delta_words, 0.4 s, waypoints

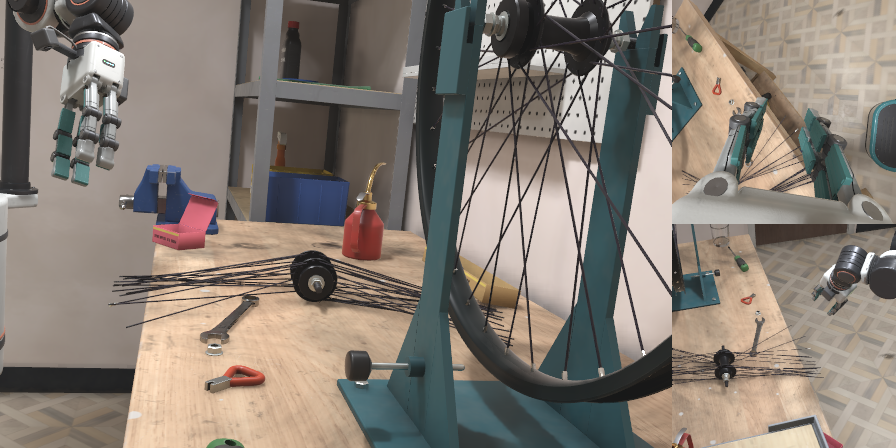R -324 91 937, 13 84 -54, -68 47 57, 52. Camera 275, 1 15 99, 100 -10 0

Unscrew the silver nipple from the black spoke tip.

R right 25 down 19 away 5 tipaway 15 cw 12 tipright 5 close 15
